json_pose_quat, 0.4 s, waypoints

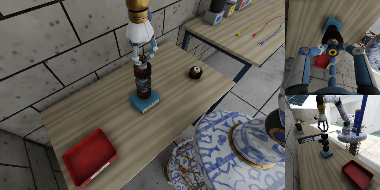R 489 235 322, 0 -1 -100, -97 -24 0, 29, tips 0 -22 145, 20 11 146, -19 11 146. Base. Camera 114 390 669, 52 -20 -83, -42 -90 -5
{"arm": {"position": [0.489, 0.235, 0.322], "rotation": [0.003, 0.787, -0.617, 0.000], "gripper": 0.029, "thumb": [0.000, -0.022, 0.145], "index": [0.020, 0.011, 0.146], "middle": [-0.019, 0.011, 0.146]}, "base": [0.000, 0.000, 0.000]}

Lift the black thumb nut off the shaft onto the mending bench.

{"arm": {"position": [0.489, 0.234, 0.338], "gripper": 0.014, "thumb": [0.000, -0.009, 0.140], "index": [0.003, 0.002, 0.137], "middle": [-0.003, 0.001, 0.138]}}
